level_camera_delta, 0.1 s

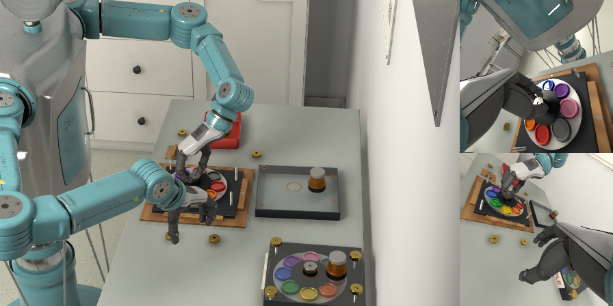R -91 1052 1244, 0 100 2, 71 -2 71, 70, tips 15 4 125, 24 89 126, 6 89 125. L -93 1089 1491, 0 100 -1, 86 1 51, 16, tips 20 -32 124, 23 -62 125, 5 -64 125. Base. Camera 1150, 0 57 82, 100 1 0

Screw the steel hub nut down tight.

R541492522508519499500t500500500i500500500m500500500 L500500498500502499501t500501500i500499500m500499500 B500500500
